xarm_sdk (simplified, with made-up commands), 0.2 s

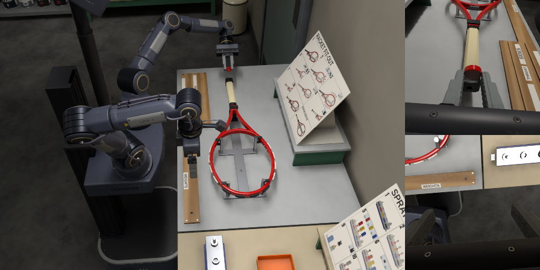R 307 -384 346, 0 0 -100, 0 -100 0, 110. L 502 378 126, -1 -89 -46, -100 1 0, 24. Base. Camera 319 -1141 1231, 2 70 -72, 100 -6 -3
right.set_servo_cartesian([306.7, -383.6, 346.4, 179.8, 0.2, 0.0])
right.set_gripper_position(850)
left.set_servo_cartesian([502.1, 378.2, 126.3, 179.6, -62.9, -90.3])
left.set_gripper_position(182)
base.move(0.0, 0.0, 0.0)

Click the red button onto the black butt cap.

right.set_servo_cartesian([306.7, -384.7, 346.0, 179.9, 0.2, 0.0])
left.set_servo_cartesian([502.2, 377.4, 126.7, 179.6, -62.8, -90.3])
left.set_gripper_position(0)
base.move(0.0, 21.2, 0.0)
